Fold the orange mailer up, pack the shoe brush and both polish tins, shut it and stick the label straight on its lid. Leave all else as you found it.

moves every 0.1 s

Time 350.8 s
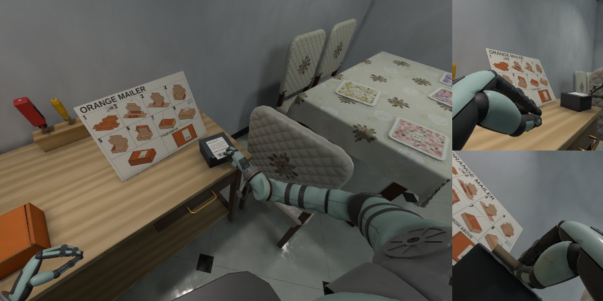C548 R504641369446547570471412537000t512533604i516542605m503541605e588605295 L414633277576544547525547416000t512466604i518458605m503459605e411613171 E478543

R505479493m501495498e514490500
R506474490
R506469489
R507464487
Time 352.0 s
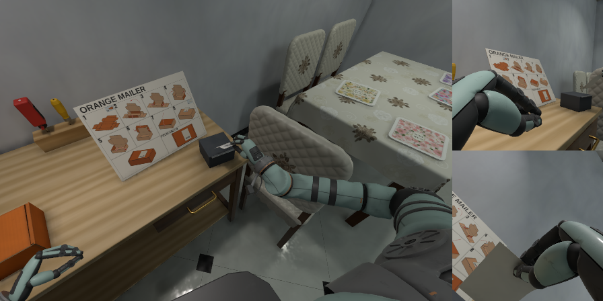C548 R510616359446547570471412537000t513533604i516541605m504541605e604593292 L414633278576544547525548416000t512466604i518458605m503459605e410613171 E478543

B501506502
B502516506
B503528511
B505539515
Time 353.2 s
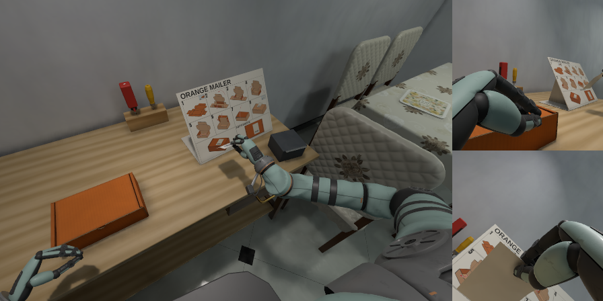C548 R510616359446547570471412537000t513534603i516541605m504541605e605593292 L414633277577544547525547416000t512466604i518458605m503459605e411613171 E478543

B506546517
B505536514
B503525510
B501513505
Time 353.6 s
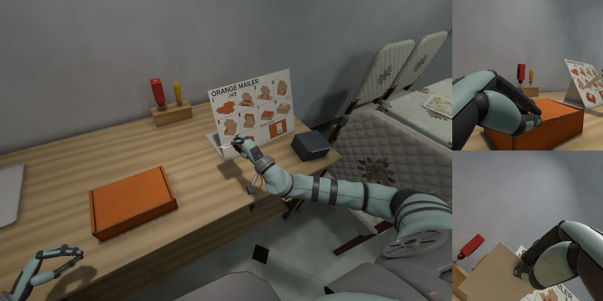C548 R511616359446547570471412537000t513534603i516541605m504541605e606593292 L415633278577544547525548416000t512466604i518458605m503459605e412613172 E478543

hold
hold
hold
hold
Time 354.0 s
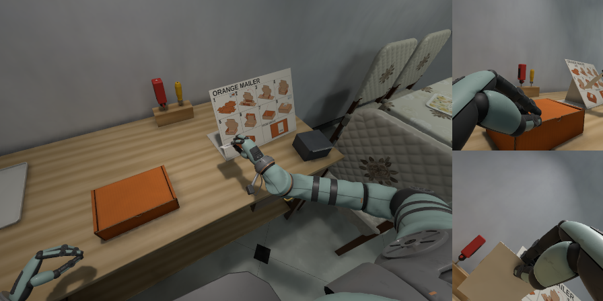C548 R509616359446547570471412537000t512534603i516541605m504541605e603593292 L413632277576544547525548416000t512466604i518458605m503459605e409613171 E478543

hold
hold
hold
hold
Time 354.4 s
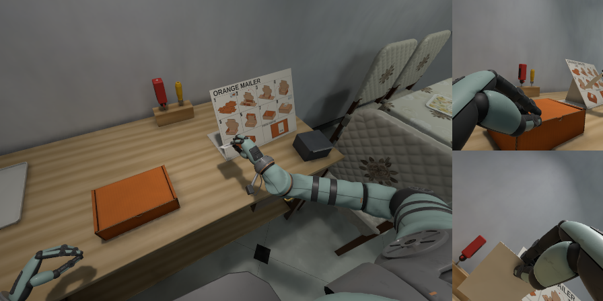C548 R510616359446547570471412537000t512534603i516541605m504541605e604593292 L414633278576544547525548416000t512466604i518458605m503459605e411613172 E478543

hold
Li500503499
E508501
E532504
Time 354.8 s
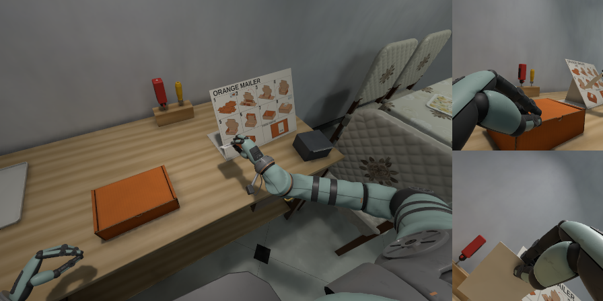C548 R510616359446547570471412537000t512534603i516541605m504541605e604593291 L414633278577544547524548415000t512466604i518458605m503459605e410613172 E478543

E564509
E593513
E607515
E602514
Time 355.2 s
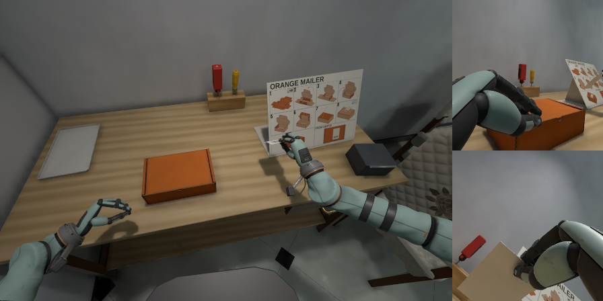C552 R553615348472547584485412545000t512534603i516541605m504541605e620592253 L435631304588544519495548412000t512466604i518458605m503459605e397612205 E497546

E577511
Rt501514493i501489495
Rt500514493
Ri500491496
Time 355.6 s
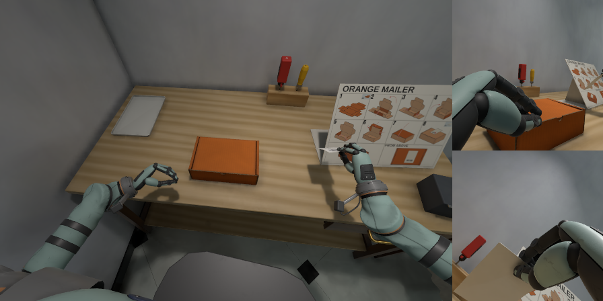C554 R582614331495547588497412547000t513533603i519540605m504542606e622591222 L457631318590544496473548416000t512466604i518458605m503459605e394611233 E512548

Ri498495498
Rm500495497
Rt501514494i498494497
Rt502514495i498491496
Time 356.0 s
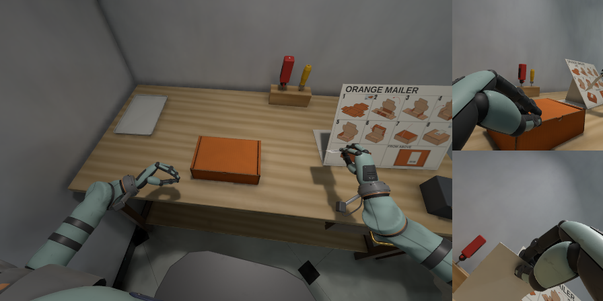C554 R583614330495547588498412547000t512534602i519542605m503542605e622591221 L458631318590544495472548417000t512466604i518458605m503459605e394611233 E513548

R491498501 L500497500502502502500
R472497505 L501493501505505507500
R457496508 L502492503508507511500
R452496508e481521521 L504493506510509512500
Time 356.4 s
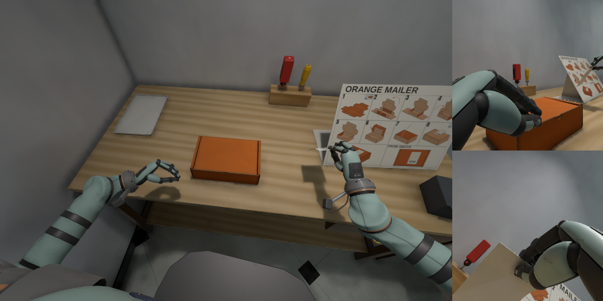C554 R572614333496547588498412547000t512534603i518542605m503543606e617597225 L458629319585553493462550422000t512466604i518458605m503459605e391609237 E513548

R452497508e479519523 L506495509510510513500
R453497509e476520523 L508496512510509513500
R453498508i498490495e473520523 L510495516510509513500
R453499508e471518523 L511495519510510513500
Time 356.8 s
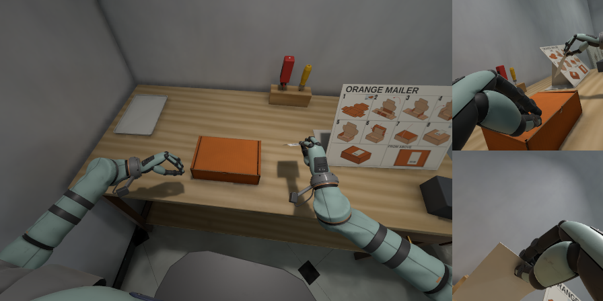C554 R552613337496547588498412547000t512534603i518542605m503543606e607606235 L461629325571569491442551437000t512466604i518458605m503459605e389606249 E513548

R453498508e469516523 L513496521510509514500
R454499508t503514494i500488495 L515497524510509514500
R454501508 L516496528510509513500
R454502508 L518496531510509513500
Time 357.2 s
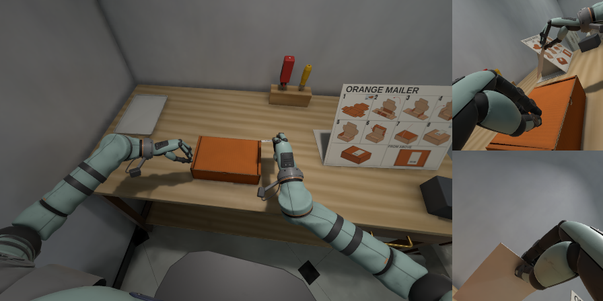C554 R531614341496546588498411546000t511534603i514542605m503542605e592613244 L467628336555583493424546454000t512466604i518458605m503459605e391602266 E513548

R454503508i502486494e463507520 L520497533511509514500
R454503508e463504520 L522497536511509514500
R455505508e461503517 L523496539510509513500
R455506508i500488495e459502515 L525496541510509513500
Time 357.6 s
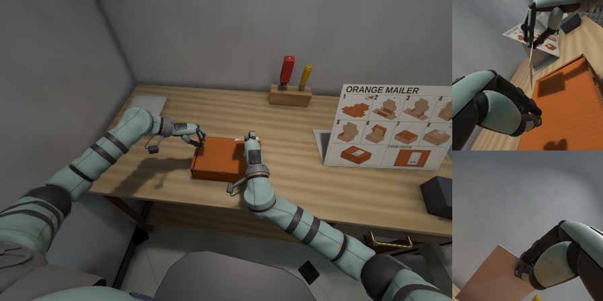C554 R511616345496546589498411546000t512534603i516541605m503542605e574616252 L476628352537593500410535473000t512466604i518458605m503459605e401598286 E513548

R463504505e467500512 L521496534509507511500
R482501501i499491496e484499506 L511497517505503506500
Ri496497498 L504498503502501502500
R501498498
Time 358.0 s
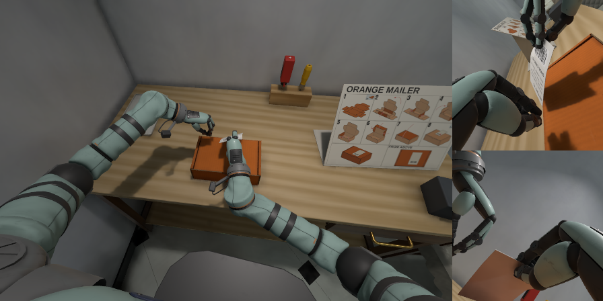C554 R500618346496546588498411546000t511533603i519540605m503543606e565616255 L481628362527596505406527482000t512466604i518458605m503459605e409595296 E513548

Ri498494497m501493496
Rt504515494i499489495
hold
R502499500
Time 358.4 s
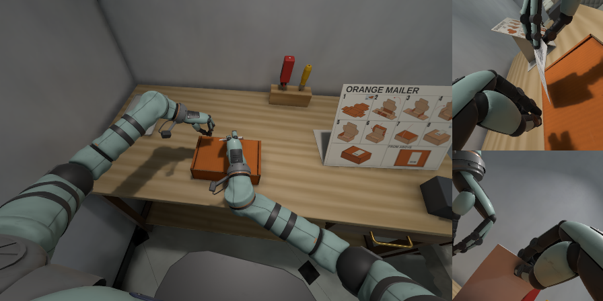C554 R501618347495547588498412547000t513534603i521541605m504543606e566616255 L481628362527596505406528482000t512466604i518458605m503459605e409595296 E513548

Ri496492497m500492496
hold
hold
R500500498500504503500t504515494i496491496
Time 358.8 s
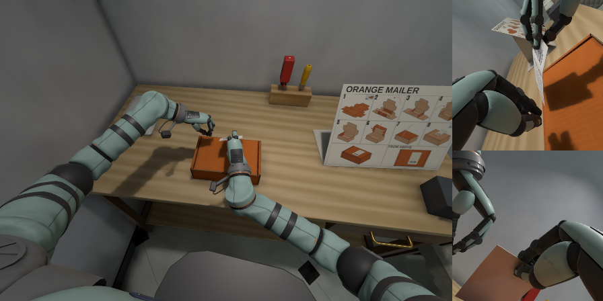C554 R501618347495547588498412547000t512534603i520541605m505543606e566616255 L481628362527596505406528482000t512466604i518458605m503459605e409595296 E513548

R500501498501508507500
R500502498501510508500i498490496
R500502498501510508500i500488494
R500503498501510508500e480500498
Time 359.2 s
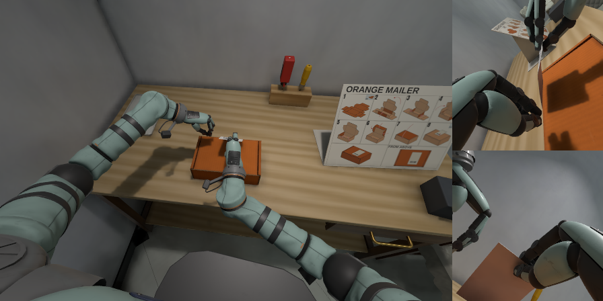C554 R501619347502545589514412545000t513534603i517542605m505542605e557618252 L481628362527596505406528482000t512466604i518458605m503459605e409595296 E513548

R500502498501509507500e483498503
R500500498500506504500i502486494m499494497
hold
R501498499
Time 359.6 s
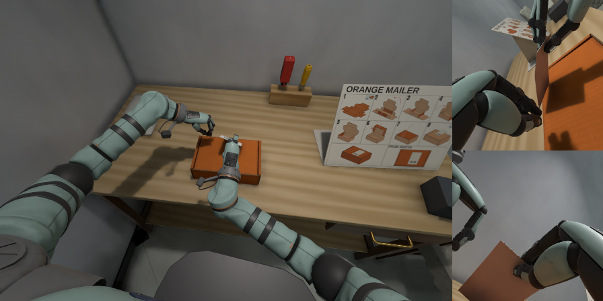C554 R501620346507545589523413543000t513534603i515542605m503541605e552617252 L481628362527596505406528482000t512466604i518458605m503459605e410595296 E513548

Ri501487494m500497498
hold
hold
Rt502516493i499488495
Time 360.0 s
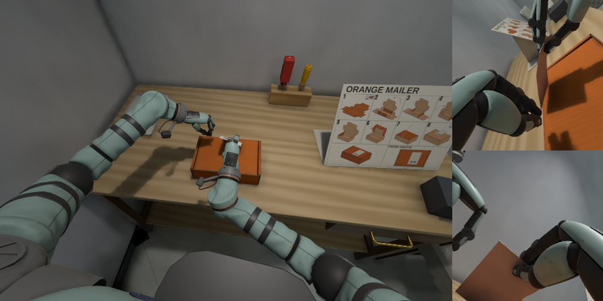C554 R501620346507545589523413543000t514534603i517541605m503541605e552617252 L481628362527596505406528482000t512466604i518458605m503459605e409595296 E513548

R500497499
Rt501516493i498490495
R501498498i496494497
Rt499513494i496496498m501496498
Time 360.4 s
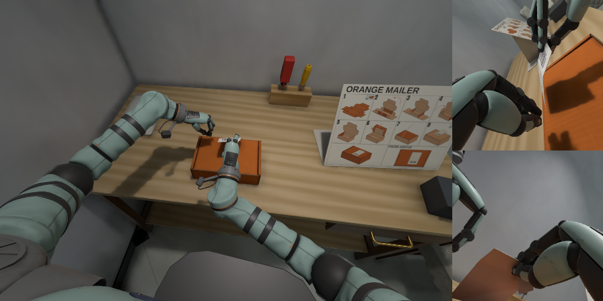C554 R501620346507545589523413543000t515534603i520540605m502542605e552617252 L481628362527596505406528482000t512466604i518458605m503459605e409595296 E513548

Rt499511496i497496498m501497498
Rt499509496i498493497e504496508
Rt499508497i498491497e511490519
Rm501496498e514485525
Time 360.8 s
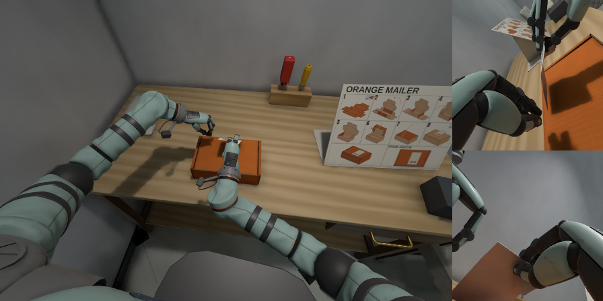C554 R501620346507545589523413543000t514535603i518542605m503543605e555616256 L481628362527596505406528482000t512466604i518458605m503459605e410595296 E513548

Rt499510496i498491496m501495498e512483527
R500498500t500512496i499490496e510482526
R500498499500500500500t501515493i499488494m501494497e506485520
R501498499t501515494e502492510
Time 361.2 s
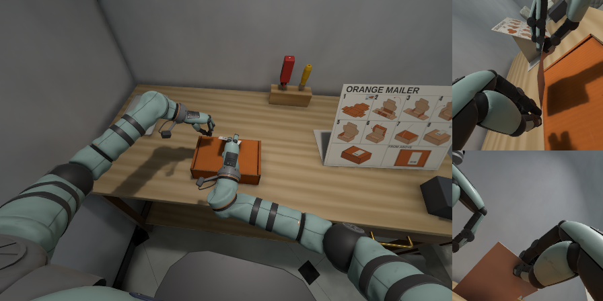C554 R501620346507545589523412542000t514534603i518541605m503542606e559609266 L481628362527596505406528482000t512466604i518458605m503459605e409595296 E513548

Ri498488495m501493497
Rt500515494
hold
Rt500516493i496492496m500492496
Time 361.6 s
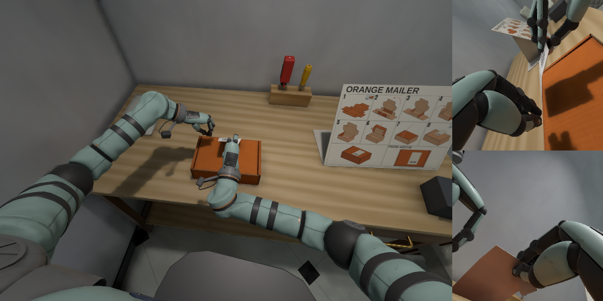C554 R501620346507545589523413543000t514533604i521539605m504543606e560608266 L481628362527596505406528482000t512466604i518458605m503459605e409595296 E513548

R500504497
R500510495t500512495i497496498m500494496
R500512492i498495498m500495497
R500513491t500511496i498493497
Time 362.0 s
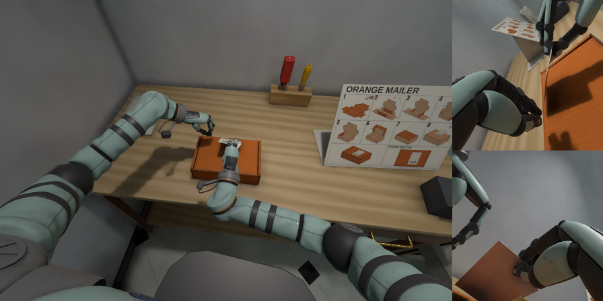C554 R500624345507545589523413543000t514534603i519542605m503542605e559610265 L481628362527596505406528482000t512466604i518458605m503459605e409595296 E513548

R500512490i498491496
R500511489
R500512490
R499512491
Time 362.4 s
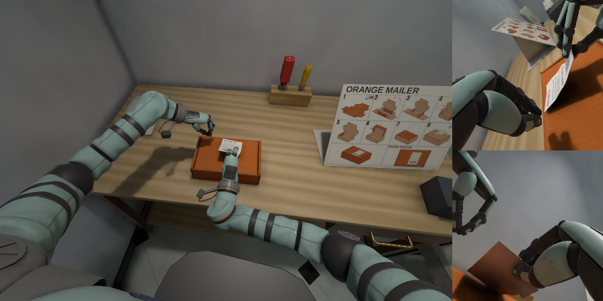C554 R500630341507545589523412542000t514534604i519542605m502542605e558612261 L481628362527596505406528482000t512466604i518458605m503459605e409595296 E513548

R499512491
R500513492
R500514493e495502498
R501514495i498491496
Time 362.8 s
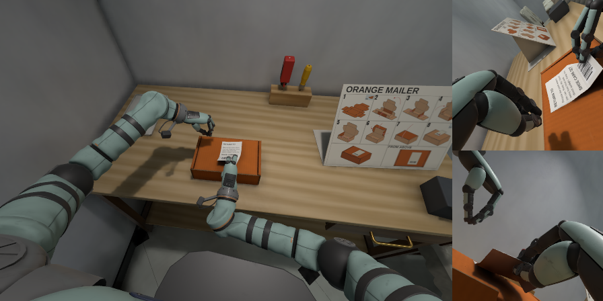C554 R499636338507545589523412542000t514534603i519542605m502544606e556614259 L481628362527596505406528482000t512466604i518458605m503459605e410595296 E513548

R502509498t499512495i498490496m502492496 L501498499
R501502499t499514494m502491496
Rt500516493i498489495
Rm501491495
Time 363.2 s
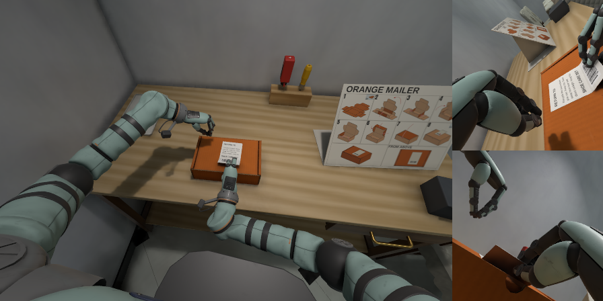C554 R500639337507545589523413543000t513534604i519541605m504543606e555614258 L481628362527596505406528482000t512466604i518458605m503459605e409595296 E513548

L501499498
L510501498
R502498499500499500500 L520503497
L525504496
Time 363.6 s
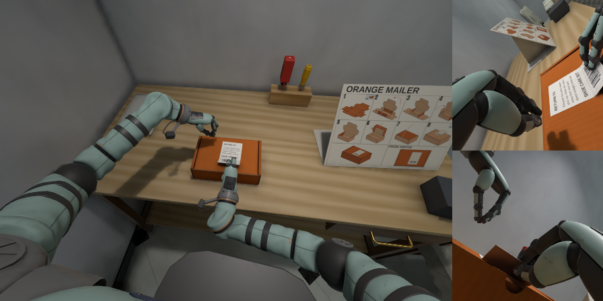C554 R500638337506545589523413543000t513534604i519541605m505543606e556614259 L485629361527596505406528482000t512466604i518458605m503459605e412596296 E513548

R502499498500499501500 L526504496
R502499498 L526504496
R502499499500499500500 L525505496500501500500
L524513496
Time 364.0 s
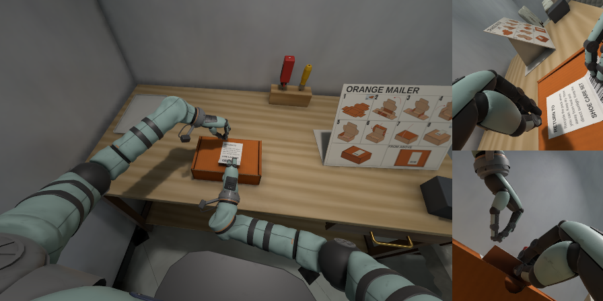C554 R500639337505545589523413543000t513534604i519541605m505543606e556614259 L496632360527596505406528482000t512466604i518458605m503459605e419598298 E513548

R502499499500499500500 L523521496
L515518497
L505511498
L501507498
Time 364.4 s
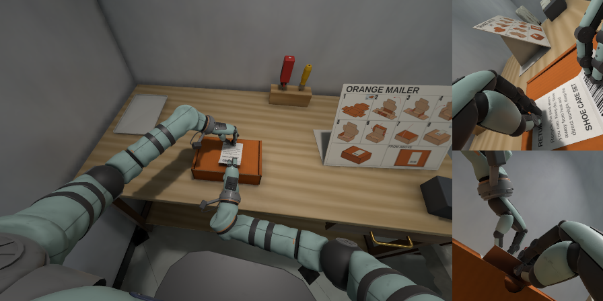C554 R500639337504545589522413543000t513534604i519541605m505543606e557614259 L502639359527596504405528483000t512465604i518458605m503459605e424601298 E513548

Rt502516493m499491495 L500507499t501495499i499504499m500501499
L501508499t502489496i498509497m501503498
Lt502484493i498514494m501506497
hold
